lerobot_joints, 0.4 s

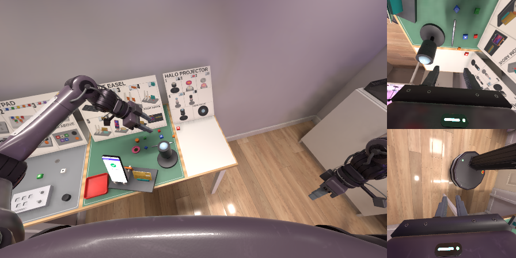R joints 2 97 -40 98 -61 19 67, 258 -471 128, -20 28 -94, -43 83 34, 20. L joints 50 50 -49 83 -75 2 35, 546 202 202, 13 -53 -84, 97 25 0, 60. Torso joints 851. Base. Head 0 54. Camera 128 -1 752, 58 0 -81, 0 -100 0
{"right_j1.pos": 1.8, "right_j2.pos": 97.1, "right_j3.pos": -39.9, "right_j4.pos": 98.4, "right_j5.pos": -61.4, "right_j6.pos": 19.4, "right_j7.pos": 66.6, "right_grip.pos": 18, "left_j1.pos": 49.7, "left_j2.pos": 50.0, "left_j3.pos": -48.8, "left_j4.pos": 82.9, "left_j5.pos": -74.7, "left_j6.pos": 1.5, "left_j7.pos": 34.8, "left_grip.pos": 54, "t1.pos": 850.7, "forward.pos": 0.0, "left.pos": 0.0, "turn_left.pos": 0.0, "pan.pos": -0.1, "tilt.pos": 54.3}

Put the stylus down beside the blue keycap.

{"done": true}
